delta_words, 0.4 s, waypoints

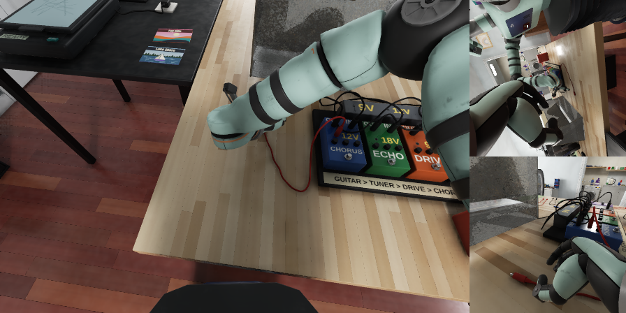R 87 429 391, -2 75 66, 100 0 2, 12, tips 14 22 91, 15 56 92, 5 37 63. L -376 201 236, 34 55 76, -91 1 40, 11, tips 14 -23 91, 14 -56 92, 5 -36 62. Base. Head -1 44. Camera 473, 1 84 54, 100 -1 0

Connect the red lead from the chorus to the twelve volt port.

R left 2 down 41 away 44 tipaway 1 open 1t500500499i500499499m500499500 L right 0 open 1t500500500i499499499m500500500 B500500500
